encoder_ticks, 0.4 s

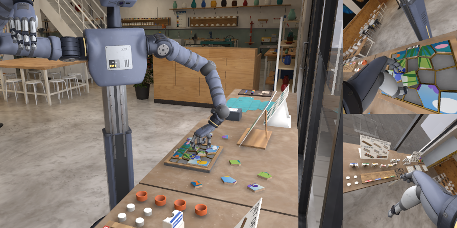R joints 109 69 -67 108 -94 98 -142, 479 -340 639, 0 0 -100, 100 0 0, 96, tips 15 -12 123, 21 106 124, 4 106 125, -13 107 122, -28 104 102. L joints -21 65 -18 93 -78 61 68, 246 385 69, 0 0 -100, 20 98 0, 54, tips 15 -12 124, 24 -81 125, 6 -81 125, -10 -40 66, -21 -39 60. Torso joints 913. Camera 1533 -256 696, -90 33 -29, 35 94 -1
3292,2832,1286,3277,979,3164,428,96,15,-12,123,21,106,124,4,106,125,-13,107,122,-28,104,102,1811,2792,1840,3108,1159,2747,2817,54,15,-12,124,24,-81,125,6,-81,125,-10,-40,66,-21,-39,60,913

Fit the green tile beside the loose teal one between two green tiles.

3292,2832,1286,3277,979,3164,428,96,15,-12,123,21,106,124,4,106,125,-13,107,122,-28,104,102,1879,2771,1794,3081,1118,2818,2763,54,15,-12,124,24,-82,125,6,-82,125,-10,-40,66,-21,-39,60,913
